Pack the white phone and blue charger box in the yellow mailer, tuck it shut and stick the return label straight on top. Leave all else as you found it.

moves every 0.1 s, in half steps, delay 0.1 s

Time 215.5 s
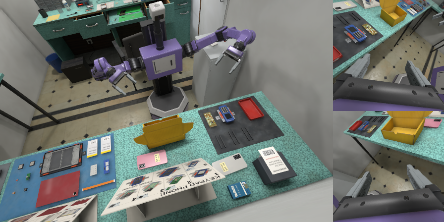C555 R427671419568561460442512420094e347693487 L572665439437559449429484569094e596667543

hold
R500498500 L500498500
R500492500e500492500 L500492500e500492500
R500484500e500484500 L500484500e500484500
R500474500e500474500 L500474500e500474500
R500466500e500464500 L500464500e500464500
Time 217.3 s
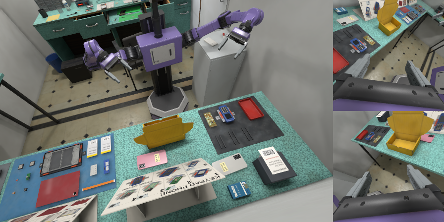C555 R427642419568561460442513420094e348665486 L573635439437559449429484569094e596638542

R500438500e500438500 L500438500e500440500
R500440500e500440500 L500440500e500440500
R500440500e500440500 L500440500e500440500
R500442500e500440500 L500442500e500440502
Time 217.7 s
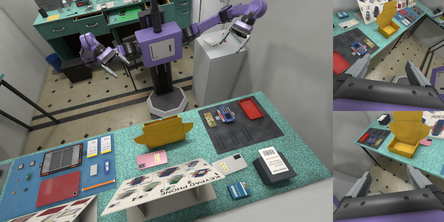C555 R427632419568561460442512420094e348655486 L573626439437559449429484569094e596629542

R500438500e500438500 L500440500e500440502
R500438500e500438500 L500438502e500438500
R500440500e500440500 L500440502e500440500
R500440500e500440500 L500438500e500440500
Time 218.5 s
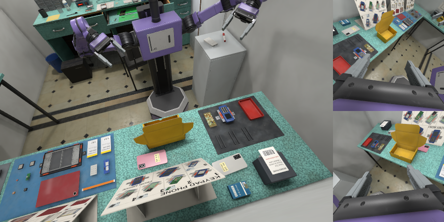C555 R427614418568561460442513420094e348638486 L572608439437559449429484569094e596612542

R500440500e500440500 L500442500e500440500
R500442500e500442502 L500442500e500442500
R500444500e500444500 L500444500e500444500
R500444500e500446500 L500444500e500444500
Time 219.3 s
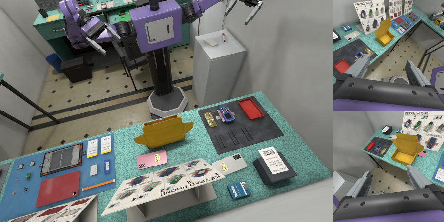C555 R427595418568561460442513420094e348618486 L572589439437559449429484569094e596592542

R500446502e499446502 L500446500e500446502
R500454500e499450502 L500452500e503448503
R500462500e497458503 L500464500e503456505
R500472500e499470502 L500474500e503468503
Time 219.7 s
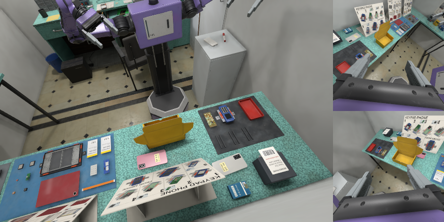C555 R427587419568561460442512420094e348610487 L572581439437559449429484569094e596583543

Re499482502 L500484502
R500490500
hold
hold
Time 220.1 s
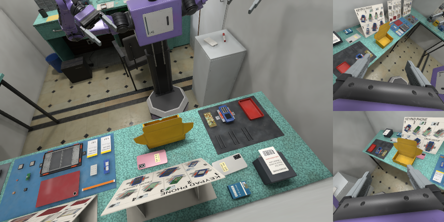C555 R427585419568561460442513420094e347607487 L572579439437559449429484569094e596581543

hold
R519538512504508509500 L487530513505488495500
R537578524510518518500 L473562527512474489500
R551614535514524525500 L460588540517464486500
R557624540515528527500 L458596547517458484500e525560562
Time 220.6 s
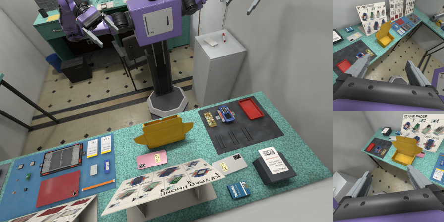C555 R430592420563565458437512423094e347608487 L570584441443563447424484563094e598584549

R557628542515528529500 L458600549519458483500e524566548
R557628540515528529500 L458600547519458483500e521566536
R557628540515528529500 L457600545519456483500e514550532
R554624539515528527500 L458600547519456483500e508536525
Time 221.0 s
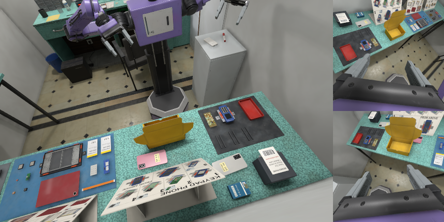C555 R440612426545578456424507435094e349606484 L564600449462572442410487542094e602594556

R548608536514524523500 L456598549519456483500e505524519
R536586531511518520500 L457598551519458483500
R523552519 L457598551519458483500
R511528510504506507500 L458598549519458485500
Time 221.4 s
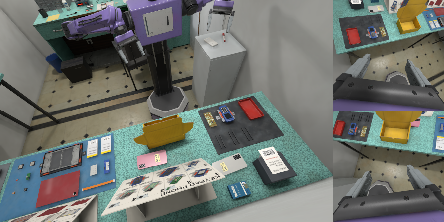C555 R447629432529586457416501445094e353600478 L557616456483581443402492518094e602598559

L463584544517464486500
L471566536514472489500
L483542525508482492500
hold
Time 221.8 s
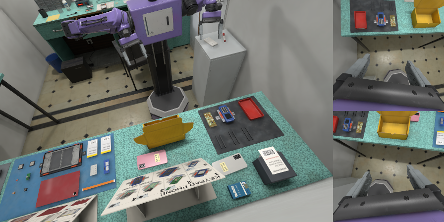C555 R448631432526587458415500447094e354600477 L552629463500586449400499499094e602595557

L497508505502496500500
hold
hold
hold
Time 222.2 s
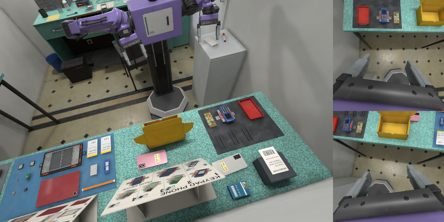C555 R448631432526587458415500447094e354600477 L551631464502587450400500496094e602595557

B503500496
B512500483
B524499466
B536498449
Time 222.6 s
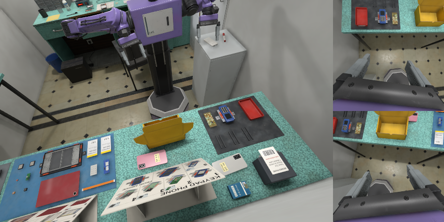C555 R444630431524586456413499451094e352600478 L548630458500586449400500501094e603595546

R497506488 L499504486 B545498438
R496504491 B550497432
B550497431
L497498503 B545497436
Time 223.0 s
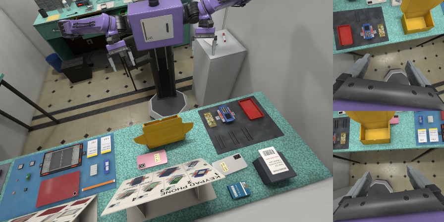C555 R426631416516587453405500468094e345600482 L533631423490587451402500520094e604594502

B537498449
B526499465
B514499483
R506496507 L504498507 B510500496
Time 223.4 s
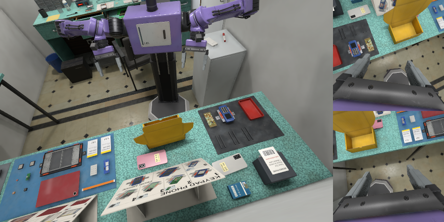C555 R413631410511587451402500479094e341600485 L521631405485587453405500530094e601594476

R506496507 L506498509 B519500501
B535500501
B548500499
B556500500
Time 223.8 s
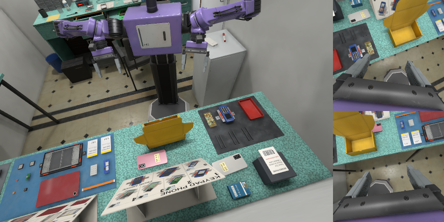C555 R414630400510586450402500479094e340600472 L521630395485586452405500530094e600595463

B557500500
B552500500
B540500500
B525500500
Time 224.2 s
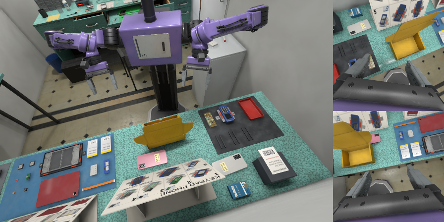C555 R412631376510587452402500479094e339600451 L520631371485587453405500530094e599595442

B512500502
B515500508
B528500517
B543501525
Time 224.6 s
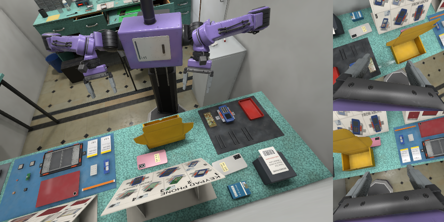C555 R414630371512586450403500477094e340600441 L522630368486586451404500528094e600595437

L502508481 B549501529
B547501528
B536500521
B519500512
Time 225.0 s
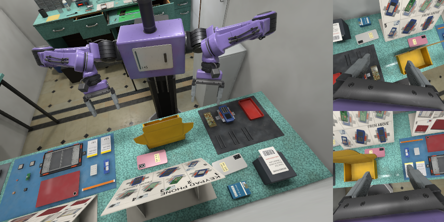C555 R423632344515587453405500469094e343600413 L530632349489587452402500521094e602595429

hold
hold
hold
hold
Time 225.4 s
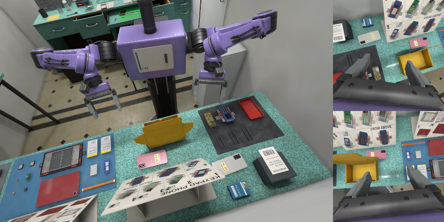C555 R423630346516586452405500469094e343600410 L531630352490586451402500520094e603595428

hold
hold
hold
hold
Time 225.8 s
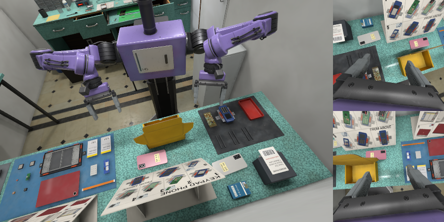C555 R423631344515587453405500469094e343600411 L531631350490587451402500520094e603595428

hold
hold
L516526472500514500500
L531550449502528500500
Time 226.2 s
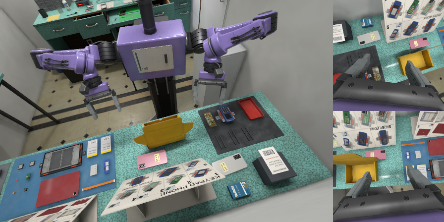C555 R423631344515587452405500469094e343600411 L531631350489587451402500522094e603595428

L545572428502540500500
L550582416501544498500
L551588412500546498500
L551590412500546498500
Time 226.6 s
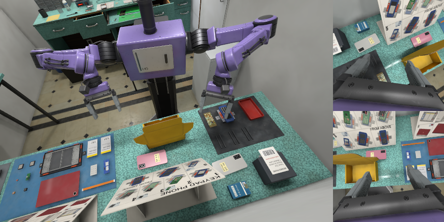C555 R423631344515587452405500469094e343600411 L538643338479587456410500543094e603599426

L549594419500548498500
L548596423500548500500
L548600425500548500500
L549602427500548500500
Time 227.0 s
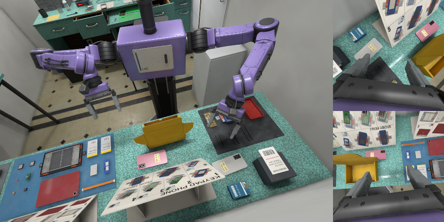C555 R423631345515587452405500469094e343600411 L545658325469588464424500565094e602599419

L547604429500548498500
L548604431500548498500
L546604434500546498500
L546606434500546500500
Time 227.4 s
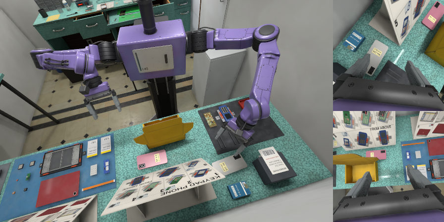C555 R423631344515587452405500469094e343600411 L553674314461588474443500582094e597602406

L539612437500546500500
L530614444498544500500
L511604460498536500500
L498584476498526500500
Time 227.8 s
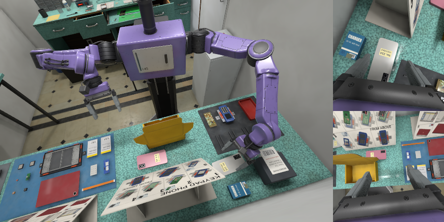C555 R423631344515587452405500469094e343600411 L558692305456588484464499593094e588611392

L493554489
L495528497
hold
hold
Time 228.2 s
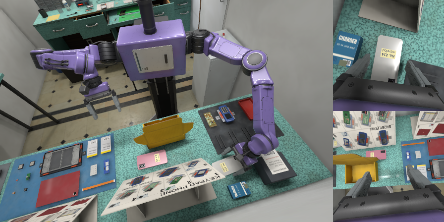C555 R423631344515587452405500469094e343600411 L557698304455588486470499595094e585615388

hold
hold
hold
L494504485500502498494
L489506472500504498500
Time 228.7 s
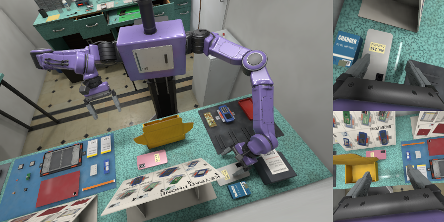C555 R423631344515587452405500469094e343600411 L557698304455588486470500595094e585615388

L492508459500506498500
L498506455
L503506462
L504502472
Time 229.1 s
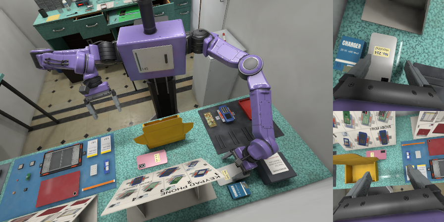C555 R423631344515587452405500469094e343600411 L556700298455589487472500596088e578619382

L504500481
L505498485
L504500489
hold
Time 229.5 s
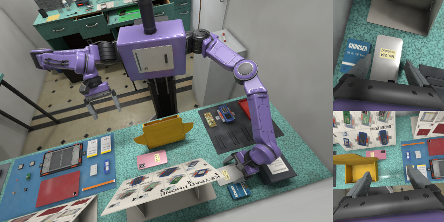C555 R423631345515587452405500469094e343600411 L557700295455589487473500596088e574621380

hold
hold
hold
L500508500
L500516500
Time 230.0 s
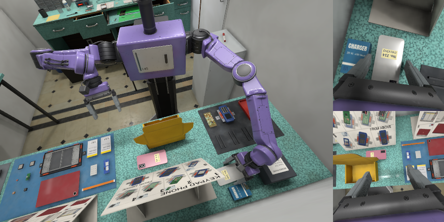C555 R423631344515587452405500469094e343600411 L557700294455589487473500596088e574621379

L500520500
L502518500500502502500
L502512501
hold
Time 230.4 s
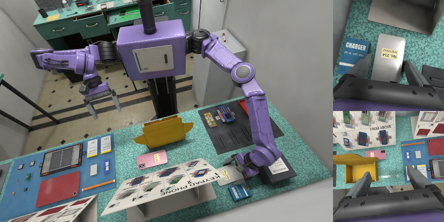C555 R423631344515587452405500469094e343600411 L557702294455588487473500596088e572624379

hold
hold
L500500500500500500460
L500500500500500500460
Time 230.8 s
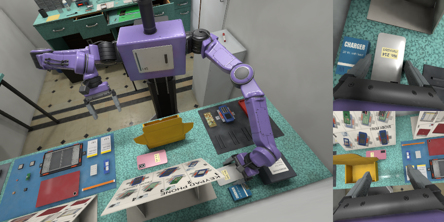C555 R423631344515587452405500469094e343600411 L557703294455588488473500596088e572624379

L500500500500500500460
L500500500500500500490
L500496500500500500490
L500470500500500500490
L500444500
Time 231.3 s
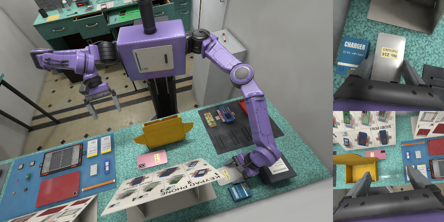C555 R423631344515587452405500469094e343600411 L557702294455588488473500596075e573624379

L500442500
L499460502
L499482502500500500500
hold
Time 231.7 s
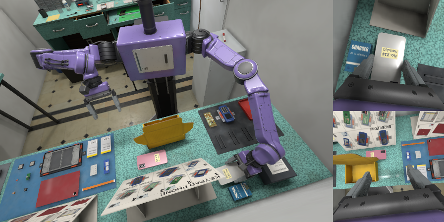C555 R423631345515587452405500469094e343600411 L557695294455588488473500596075e575619380

hold
hold
hold
hold
hold
